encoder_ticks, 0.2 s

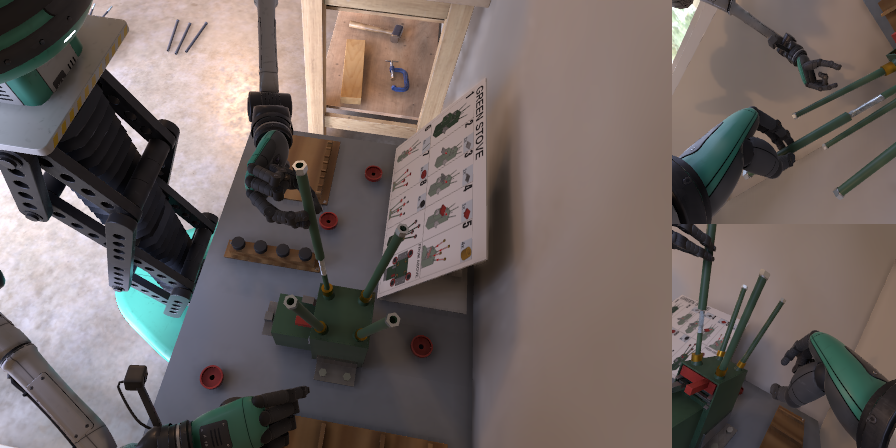R joints -7 17 28 75 111 -60 -88, 443 -366 230, 59 49 -64, 68 14 72, 20, tips 15 23 124, 15 71 125, 7 43 74, -10 40 66, -21 39 60. L joints 56 28 -101 95 -113 -29 77, 429 -149 375, 82 -55 13, 56 83 -4, 9, tips 15 -33 124, 24 -57 126, 6 -58 125, -10 -43 56, -22 -41 51. Torso joints 447. Base. Camera 511 -445 883, -7 49 -87, 99 17 2
1966,2242,2362,2904,3314,1370,1051,20,15,23,124,15,71,125,7,43,74,-10,40,66,-21,39,60,2687,2366,904,3128,758,1716,2922,9,15,-33,124,24,-57,126,6,-58,125,-10,-43,56,-22,-41,51,447,0,0,2048

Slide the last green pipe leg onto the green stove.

1966,2242,2362,2904,3314,1370,1051,20,15,23,124,15,71,125,6,44,74,-10,40,66,-21,39,60,2686,2360,899,3117,753,1709,2929,0,17,-46,120,22,-49,123,6,-52,122,-10,-43,55,-21,-41,52,447,0,0,2048
